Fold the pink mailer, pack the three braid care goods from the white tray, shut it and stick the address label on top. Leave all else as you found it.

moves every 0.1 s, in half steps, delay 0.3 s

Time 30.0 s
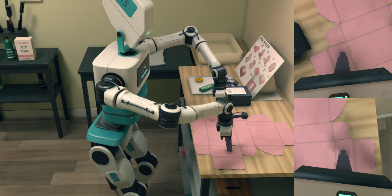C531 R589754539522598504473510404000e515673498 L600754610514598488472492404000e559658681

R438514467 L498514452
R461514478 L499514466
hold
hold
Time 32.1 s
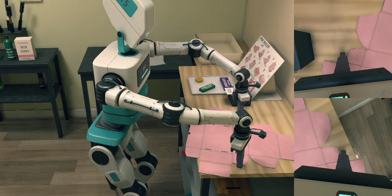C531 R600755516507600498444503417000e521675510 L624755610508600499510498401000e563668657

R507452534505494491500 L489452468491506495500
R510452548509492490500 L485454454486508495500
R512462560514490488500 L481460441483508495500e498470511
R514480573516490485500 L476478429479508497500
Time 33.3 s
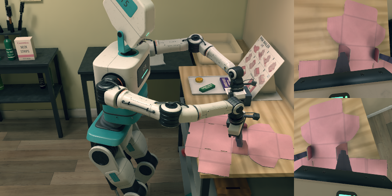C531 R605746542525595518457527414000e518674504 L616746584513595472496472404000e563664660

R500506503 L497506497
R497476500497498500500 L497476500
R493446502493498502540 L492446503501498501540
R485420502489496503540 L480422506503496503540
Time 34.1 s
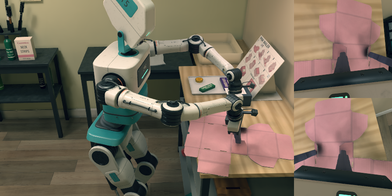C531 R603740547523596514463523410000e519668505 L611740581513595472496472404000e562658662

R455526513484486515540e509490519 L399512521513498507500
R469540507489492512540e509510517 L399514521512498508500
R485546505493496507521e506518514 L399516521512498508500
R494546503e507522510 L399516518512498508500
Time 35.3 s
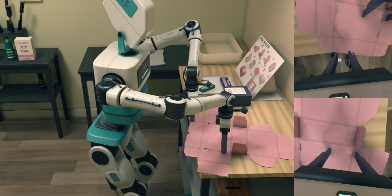C531 R589754551507600498476500403099e523672513 L545744594502600498503498400043e558642660

hold
hold
hold
hold
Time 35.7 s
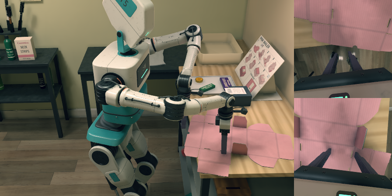C531 R589755551507600498476500403099e523672513 L542753593500600500504500400043e560647655

hold
L504502498
L506502497
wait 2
L507514501
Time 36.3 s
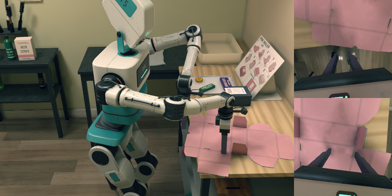C531 R589755551507600498476500403099e523672513 L542753593500600500504500400043e560647655

L511524502500502500500
R497534497 L522518496
R493534496 L532506492
R490536496 L525500493499502501500
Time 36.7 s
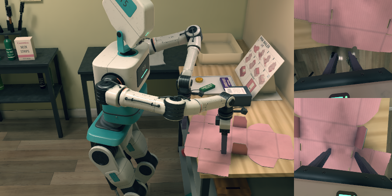C531 R589755551507600498476500403099e523672513 L543754593500600500503500400043e560649655

R487536496 L521496495494504500500
L522492496487510499500
L525490496482516499500
L527490495479520499500
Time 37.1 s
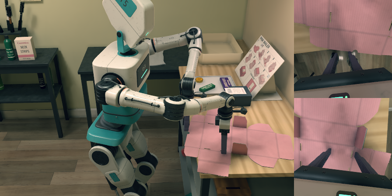C531 R589754551508600498475500403099e523672512 L546756592498600500501500400043e560650656

L528490493480524498500
L525490493484528494500e496496537
L525486493487528488500
L529470492489516479500
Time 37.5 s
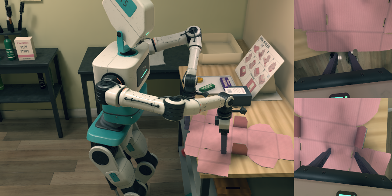C531 R589754551509600498475500403099e523672512 L547754593495599488486487402043e561652667

R484538496 L539454487490502475500
L550448484
L561450480497500494500
L574460479497502500500
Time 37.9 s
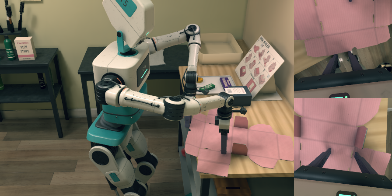C531 R589754551509600498474500403099e522672511 L550750593501598481469482407044e559648672

L580476478497502503500
L581496480e505512488
L578514480
L569536482498500496500
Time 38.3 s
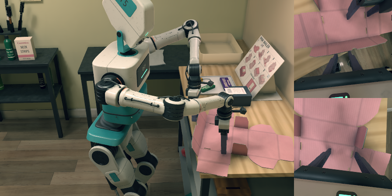C531 R589754551509600498474500403099e523672511 L562739590503598479469481407043e558647673

L557548485497500494500
L541554488497500494500
L527554492
L524552495
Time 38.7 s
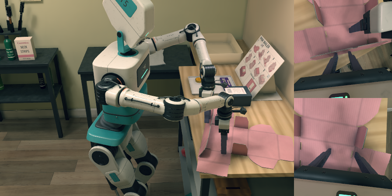C531 R589754551509600498474500403099e523672511 L576744586503598479469481407043e560652669

L517544496
hold
hold
hold
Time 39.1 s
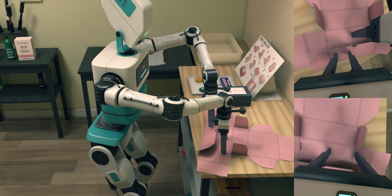C531 R589754551510599497474500403099e522672511 L579747585506598479470482406043e561654667

hold
hold
hold
hold
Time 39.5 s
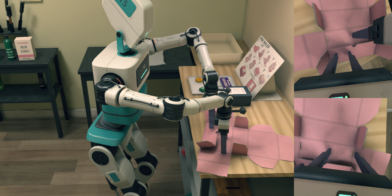C531 R589754551510600497474500403099e522672511 L580749585506598479470482406043e561655667

hold
hold
L504518498
L492498503
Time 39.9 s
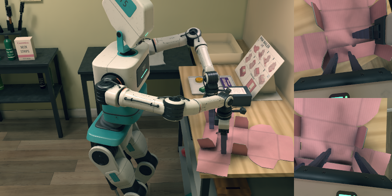C531 R589754551510600497474500403099e522672511 L580750585506597478469481407043e561655667

L475476510499502504460
L454464526502500504460e489466530
L442464545504498504460e483458539
L440482559507494504500
L443502567512494505500
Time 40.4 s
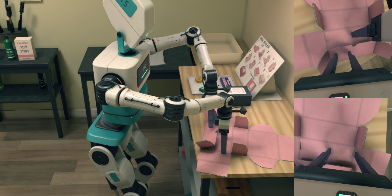C531 R589754551509600498474500403099e522672511 L577746587505597478469481407043e560651671

L457524561513494504500
L472536548512494505500
L487526526507496504464
L496510507
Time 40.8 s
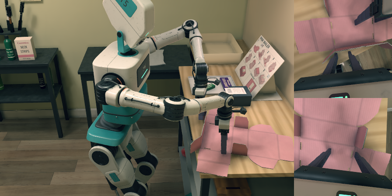C531 R589754551509600498474500403099e522672511 L564743600505599484473486405043e557646679

L500502500501500501500
hold
hold
hold
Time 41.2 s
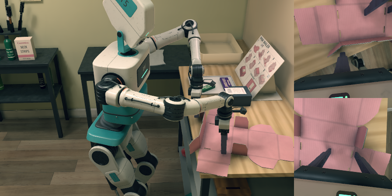C531 R589754551509600498474500403099e522672511 L561747605503599488476489404000e557647680

hold
hold
L501504499
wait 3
L522508520500502500500
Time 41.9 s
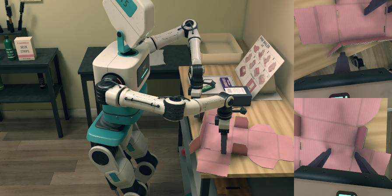C531 R589754551509600498474500403099e522672511 L561747605503599488476489404000e557647680

L541514541500504500500
L557518547501504501500
L567518540501504501500
L574520517e504514498
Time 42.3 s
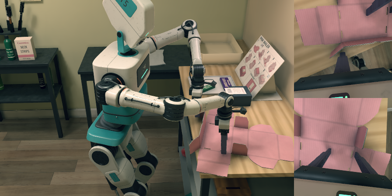C531 R589754551509600498474500403099e522672511 L565748609503599488474489404000e556649684

L573526497e514518473
L565530473504498504500e522522450
L556532457504498504500e525524431
L532514429502500504500
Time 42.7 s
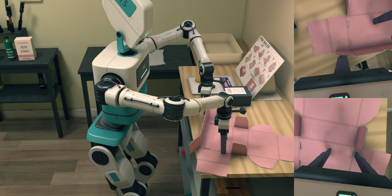C531 R589754551509600498474500403099e522672511 L581750612501599489472489405000e556651685

L508508423502500507500
L486506430502500507500
L468506438503500506500
L461506453
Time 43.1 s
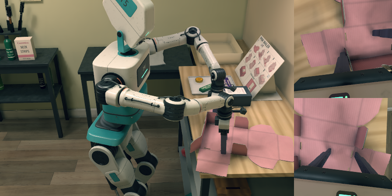C531 R589754551508600498474500403099e523672511 L586753599497599490473489404000e561656670

L463506469
L478504485499500501500
L498504493
L528504490500500497500
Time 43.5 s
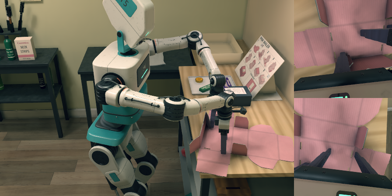C531 R589754551508600498474500403099e523672511 L578753589495599491473490404000e562657661

R487532496 L550502487501500493540
R489504498499500504500 L555496488502500491540e499496475
R487470496502502504460 L546490491502500491540
R484430488504502498460 L539486493502500491540
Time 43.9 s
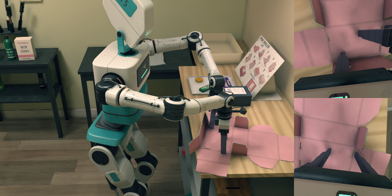C531 R589754551508600498474500403099e522672511 L583754587497600491472491404000e562658658

R475404483507502495460 L535486494502500491540
R457408482508502497500 L525492499504500493540
R442422490510500498460 L517498502503500494540
R421450506507500501460 L516500506503498494527
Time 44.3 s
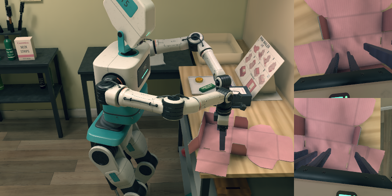C531 R585742548509600501472503404083e519665504 L592751585503600493472494404052e562657654

R406476522506500503460 L519502509504498493500
R398492531504500504477 L516506509505500494500
R398500531 L512510508504500496500
R409522525503498503500e475498477 L507512507501500496500
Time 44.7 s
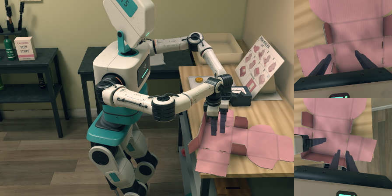C531 R569730549510599506472509404001e509659492 L596751587507600496473498404100e562656653

R427548514504498504500e478516477 L506514505
R459574495e484534479 L503528503
R488590472 L500542500
R505574442 L500534500
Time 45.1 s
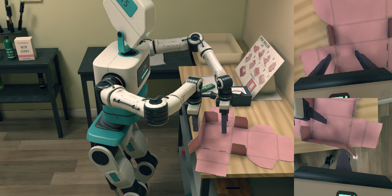C531 R549734554509599508473511404000e503659486 L598753588510599498473500404100e562657652

R516548417
R538526426
R559522445
R572526472500502506500
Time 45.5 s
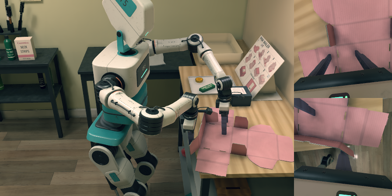C531 R549748544509599510473512404000e497667480 L598754588510599497473500404100e562658652

R579530491499502507500
R575514534500500506500
R559506557500500506500
R534506569502500507500e553500557
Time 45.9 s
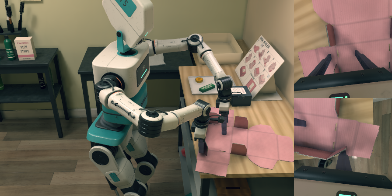C531 R563752538506599510473511404000e503670484 L598754588510599497473500404100e562658652

R514508573503500506500 Le500508494
R497506565502500504500
R487506550
R488508527
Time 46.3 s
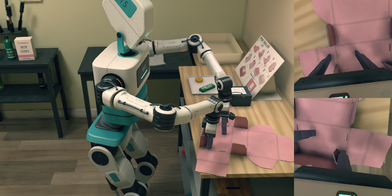C531 R570753552500599511473510404000e514670497 L598754588510599497473500404100e562658652

L500534500501500499500
hold
hold
hold
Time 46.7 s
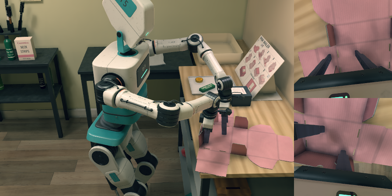C531 R568753559500599511472510404000e516670500 L598754588510599497473500404100e562658652

hold
R504504498
R507506498
R507506498
hold
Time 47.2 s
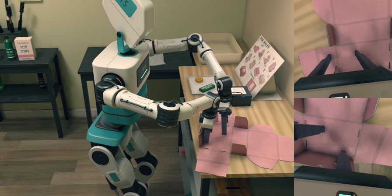C531 R568753559500599511472510404000e516670500 L598754588510599497473500404100e562658652

hold
R535502480500502489500
R563498458499504477500
R571492435496504475500
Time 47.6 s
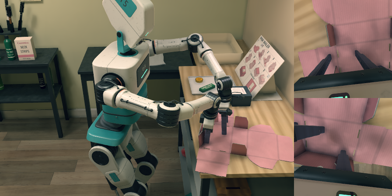C531 R568754558500599511472510404000e516671500 L598754588510599497473500404100e562658652

R567486418493504475500
R557480406492504479500
R550478405492502485500
R565480418493502490500
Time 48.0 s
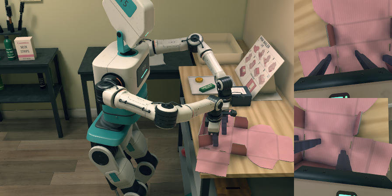C531 R582751546518598508472513405000e513669495 L598754588510599497473500404100e562658652

R584486439494502495500
R597492459
R602494472496500499500
R590496493
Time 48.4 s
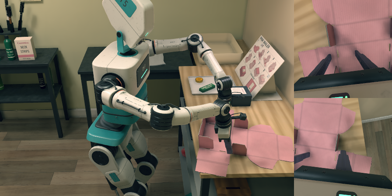C531 R596746528526596503471511405000e512669494 L598754588510599497473500404100e562658652

R576498515
R549500526
R510502531
R477494528
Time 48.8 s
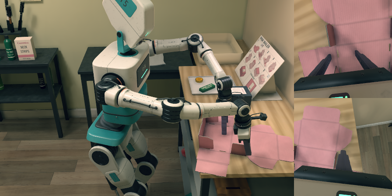C531 R615744526526596501471509405000e523672514 L598754588510599497473500404100e562658652

R461480519
R455470516500500500500
R443476521
R433484523
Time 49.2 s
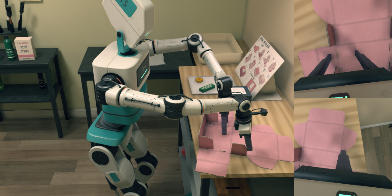C531 R611739531529596500471509405000e522669510 L598754588510599497473500404100e562658652

R427500523 L500534500
R426514524
R427530523
R433542520
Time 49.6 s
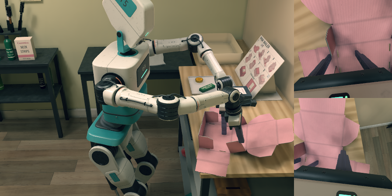C531 R600733535531595500471509405000e515662498 L598754588510599497472500404100e562658652

R444552516
R464550510e491508489 L500522500
R486538501 L499498499501502501500
L499482501501502501460
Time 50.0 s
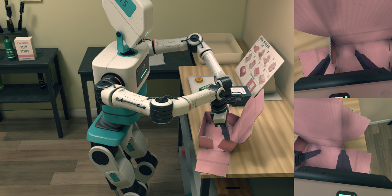C531 R585735540529596501472509405000e509662492 L598754588511599497472500404100e562658652

L505478507500502497460
L509486514500500497460
L512492519499500499500
L512492519499500499500
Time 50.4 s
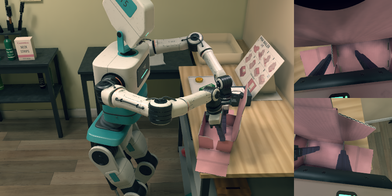C531 R583736540529596501472509405000e508661491 L598751589511599497471501404100e561655653

L509494517497500497460
L508498512499500499464
hold
hold
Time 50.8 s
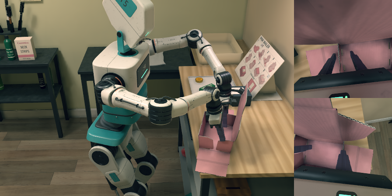C531 R583736540529596501472509405000e508661491 L599749593513599496471500404041e561653659

hold
L504504498500500500476
hold
hold
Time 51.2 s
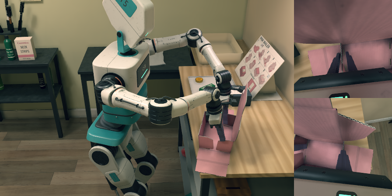C531 R583736540529596501472509405000e508661491 L600748594513599496471500404024e561653659

hold
R501516493500500506524 L503508500
R498490487502500510500 L503516500
R487470469502502513500 L503522500
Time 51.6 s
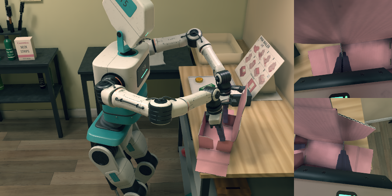C531 R583736540529596501472509405000e508661491 L600748594514599496471500404002e561653659

R471470440502506510500
R457486417500508508500
R451496409499508507500
R451500409499508507500 L499522501502500504500
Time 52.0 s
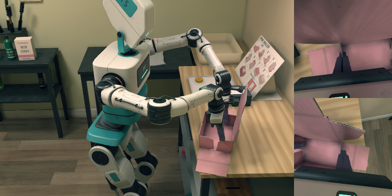C531 R580731533522597501469508405021e505659487 L600749594515599495471500404002e561653659

R451504409499508507500
R457518411500508506500e442502466 L501520501502500507500
R464542421499506504500e448514471 L501518501505500515500
R475560433e462526479 L501516501505500518500
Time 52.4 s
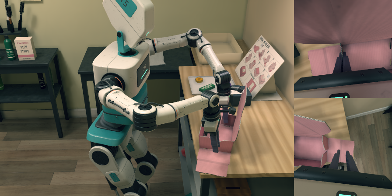C531 R568731513518598500463507407024e491660477 L600749594515599496472500404002e561653659

R484566447e478522488
R492552468e487516493
R498526487
R501508496
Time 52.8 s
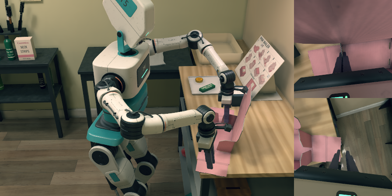C531 R562742498516599499461506408024e482663472 L601748594508600498472500404002e562655657

hold
hold
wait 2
R503500503
hold
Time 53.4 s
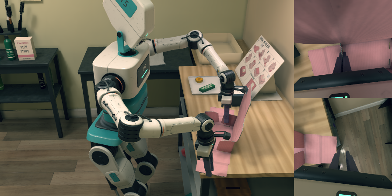C531 R561745496516599499461505408024e481665471 L601748594508600498472500404002e562655657

hold
hold
R501522501 L499528504491500492500
R501542501500502500500 L497532506482500484500
R501548501 L495528506484500491500
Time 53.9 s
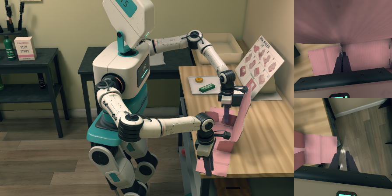C531 R561744496516599499461505408024e481664471 L601748594508600498472500404002e562655657

R502544504 L496524504492500503500
R506528517
R511506526
R509480522503500500500 L496522502503500506500
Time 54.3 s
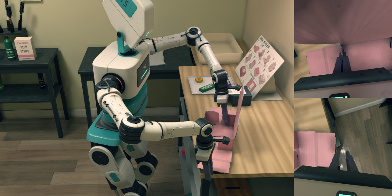C531 R561753497516599499460505409024e483668472 L600749594519597487471493405002e561653666

R511460521507500498500 L496522502504500504500
R514442529513496495500 L494522500506500505500
R517432543518492495505 L494520500507500504500
R524430560522492493500 L494522500507502504500
